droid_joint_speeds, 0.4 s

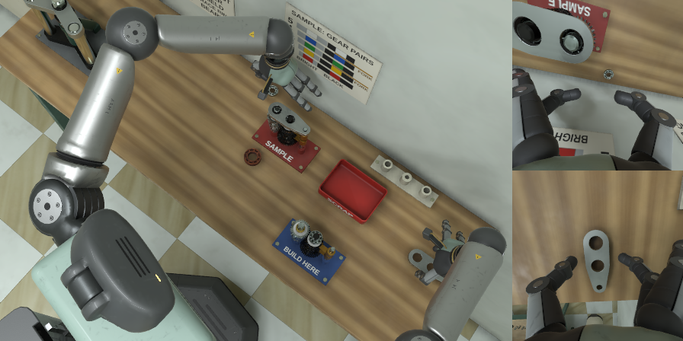R joints 94 32 -115 52 -71 30 101, 655 -305 39, -5 24 -97, 98 21 0, 63, tips 0 -41 145, 23 102 129, 0 40 147, -23 102 129. L joints 117 29 -129 79 -67 23 69, 648 266 152, 9 3 -100, -35 94 0, 46, tips 0 33 129, 23 -99 132, 0 -31 130, -23 -103 129. Torso joints 706. Base. Camera 154 -229 1448, 22 26 -94, 76 -65 0

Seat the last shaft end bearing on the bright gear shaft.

[0.00, 0.00, 0.00, 0.01, 0.00, 0.00, 0.00, 0.50, 0.000, 0.000, 0.000, 0.000, 0.000, 0.000, 0.000, 0.000, 0.000, 0.000, 0.000, 0.000, -0.49, 0.12, 0.17, -0.39, 0.13, -0.27, -0.74, 0.63, 0.000, 0.000, 0.000, 0.000, 0.000, 0.000, 0.000, 0.000, 0.000, 0.000, 0.000, 0.000, 0.000, 0.000, 0.000, 0.000]
